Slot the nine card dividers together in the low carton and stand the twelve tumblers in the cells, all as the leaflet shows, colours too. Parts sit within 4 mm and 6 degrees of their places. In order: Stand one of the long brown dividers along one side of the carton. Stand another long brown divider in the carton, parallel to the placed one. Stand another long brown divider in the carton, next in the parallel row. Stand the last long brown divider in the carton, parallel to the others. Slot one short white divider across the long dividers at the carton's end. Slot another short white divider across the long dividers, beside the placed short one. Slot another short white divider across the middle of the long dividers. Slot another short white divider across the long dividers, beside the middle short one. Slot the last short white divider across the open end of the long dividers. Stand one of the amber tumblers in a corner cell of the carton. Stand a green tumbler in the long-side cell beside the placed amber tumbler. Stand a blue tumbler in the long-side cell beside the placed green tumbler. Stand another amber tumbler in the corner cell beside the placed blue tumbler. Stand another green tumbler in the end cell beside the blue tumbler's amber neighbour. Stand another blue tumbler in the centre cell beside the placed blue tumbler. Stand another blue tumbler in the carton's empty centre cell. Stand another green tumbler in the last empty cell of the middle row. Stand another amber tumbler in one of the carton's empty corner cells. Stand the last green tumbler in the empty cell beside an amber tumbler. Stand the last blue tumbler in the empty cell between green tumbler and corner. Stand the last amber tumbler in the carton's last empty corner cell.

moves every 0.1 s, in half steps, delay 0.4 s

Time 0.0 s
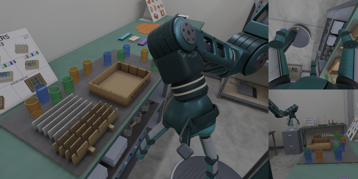C537 R528583308500600500435500576147t500416653i573542653m427542653e572543352

hold
R490504510499498504500t500506500i495497500m505497500
R476508522499496512500t500512500i490494500m510494500
R462512537498494516500t500511500i490494500m510494500
R455516546497492520500t500509500i491495500m509495500
R451518556499490524500t500506500i491495500m509495500
R449518562501490526500t500505500i491495500m509495500
R447516570502488527500t500505500i491495500m509495500
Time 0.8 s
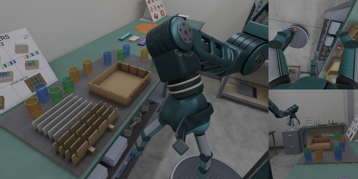C537 R524584311495600499433497575134t500425653i565538653m435538653e572544354

R446516579504484531500t500507500i491495500m509495500
R448514586507482530500t500508500i491495500m509495500
R452514594510480530500t500508500i490494500m510494500
R459512599513478530500t500508500i490494500m510494500
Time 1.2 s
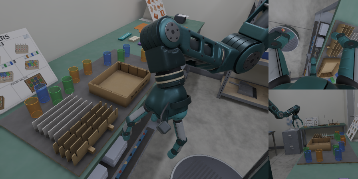C537 R513588324477597498430485570112t500433653i555532653m445532653e573546360

R465512604516476529500t500508500i490494500m510494500
R474512605518474529500t500508500i490494500m510494500
R483510607521472526500t500508500i489494500m511494500
R494510608523472520500t500511500i489494500m511494500
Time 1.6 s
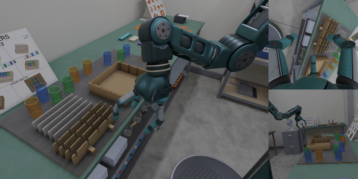C537 R503591340459591498426468560092t500441653i546526653m454526653e575550368

R505512611525470516500t500512500i489493500m511493500
R516512609528468513500t500513500i489493500m511493500
R525514606528468509500t500513499i488493499m512493499
R537516600528468503500t500513499i494497499m506497499
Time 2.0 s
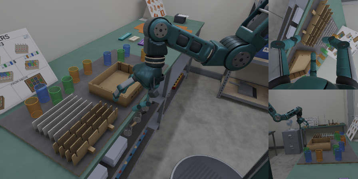C537 R496593366440580499425445537064t500452653i532518653m468518653e580554376

R547516598527466500500t500513500i495497500m505497500
R556518592528466496500t500512500m502499500
R565520586527468490500t500503498i493496497m507496497
R573520579525470486500t500513494i480489489m520489489
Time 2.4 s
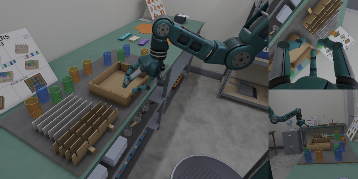C537 R500596390434575499425434507033t500468653i519511653m481511653e587557383

R579520574522470484500t500503499i497498498m503498498
R584518568520470480500t500510497i491495495m509495495
R589518561520472477500t500513494i486492490m514492490
R589518554515474476500t500496502i505503503m495503503
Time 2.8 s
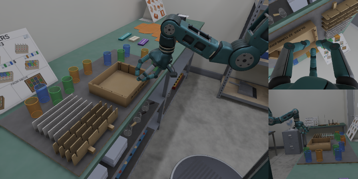C537 R513600410438578497425439475017t500480651i513508651m487508651e595560387

R590516547514476475500t500492505i510505505m491505505
R588512539511480476500m491505505
R585510533509482474500
R580508527506482475500
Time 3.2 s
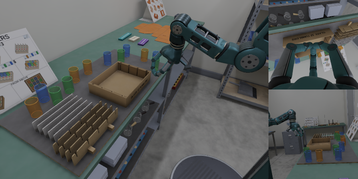C537 R529604423449586496425453453000t500490648i506503647m494503647e603562388

R573506522504484478500
R566504519503488480500
R556502515502490481500
R537502508501494488500
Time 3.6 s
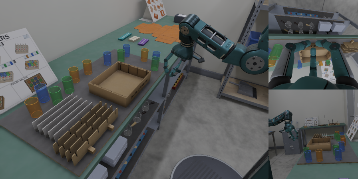C537 R551607432468595497427473437017t500482653i515509652m485508652e609563387

R516500502501498496500
hold
hold
hold
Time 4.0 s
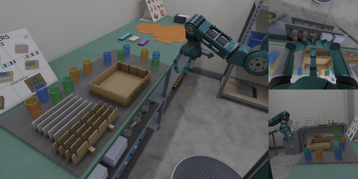C537 R565608436482598495430484430018t500482653i515509652m485509652e613563386

B500500503
B500500509
B500500519
B500500530
R498500499 B500500539
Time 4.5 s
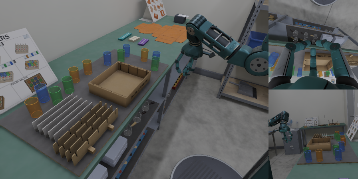C537 R566608436483598496430485430018t500482653i515509652m485509652e614563386

B500500547
R498500499 B500500555
B500500562
B500500568
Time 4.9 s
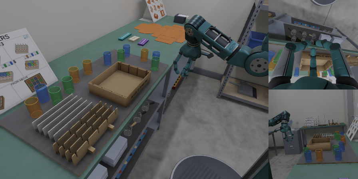C537 R563608433483598495434485426018t500482653i515509652m485509652e612563385

B500500573
B500500577
B500500579
R498500499500498500500 B500500581
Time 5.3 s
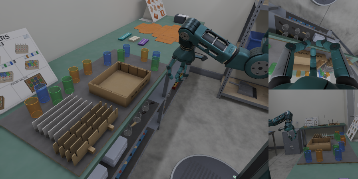C537 R552608420484598492447485417018t500482653i515509652m485509652e609563381

B500500581
B500500581
B500500579
B500500577
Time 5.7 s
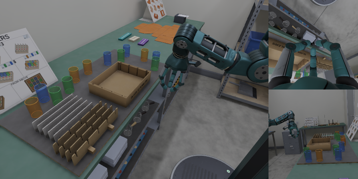C537 R542608400486598489467485407018t500482653i515509652m485509652e606563375

R502500501 B500500572
B500500566
B500500559
B500500552
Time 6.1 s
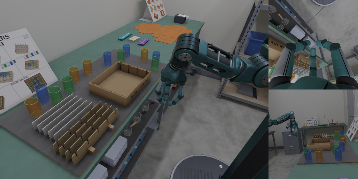C537 R536608377490598486491485402018t500482653i515509652m485509652e604563368

B500500545
B500500536
B500500526
R499500502500502500500 B500500517
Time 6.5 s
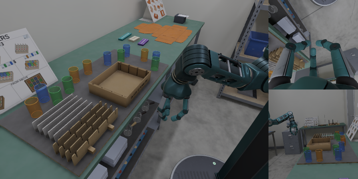C537 R536608357493598484511485402018t500482653i515509652m485509652e604563362

hold
R500500503 B506500501
B517500499
B529500499
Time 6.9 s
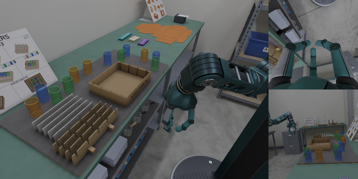C537 R537608346495598483522485404018t500482653i515509652m485509652e605563359

B541500499
B551500500
R491502498 B558500500
B562500500
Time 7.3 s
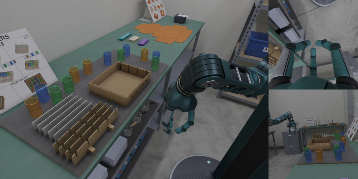C537 R535607344494598483523485404018t500482653i515509652m485509652e602563358

B564500500
B563500500
B559500499
B553500499
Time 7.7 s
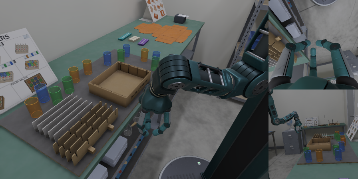C537 R514608341495598483522485404018t500482653i515509652m485509652e582563355

B544500500
B534500500
B522500500
B509500499
